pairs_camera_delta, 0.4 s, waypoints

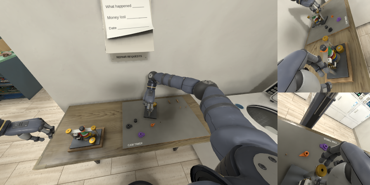R 85 107 679, -1 76 65, -26 62 -74, 34, tips 15 23 124, 24 71 126, 6 72 125, -10 40 66, -21 39 59. L -459 221 457, 6 74 67, -85 39 -36, 18, tips 15 -30 124, 24 -63 126, 6 -63 125, -10 -40 66, -21 -39 60. Base. Camera 1508, 0 -76 -65

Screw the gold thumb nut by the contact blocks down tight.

R: position x=+1 y=-1 z=+0 rotation rx=+0.0 ry=-1.6 rz=-2.0 grip=-1 thumb thumb_x=-1 thumb_y=-1 thumb_z=+0 index index_x=+0 index_y=+0 index_z=+0 ring ring_x=+0 ring_y=+0 ring_z=+0 little little_x=+1 little_y=+0 little_z=+0 | L: position x=+1 y=+0 z=-1 grip=+1 thumb thumb_x=+0 thumb_y=+0 thumb_z=+0 index index_x=+0 index_y=+0 index_z=+0 middle middle_x=+0 middle_y=-1 middle_z=+0 ring ring_x=+0 ring_y=+0 ring_z=+0 little little_x=+0 little_y=+0 little_z=+0 | base forward=+0 left=+0 turn_left=+0.0
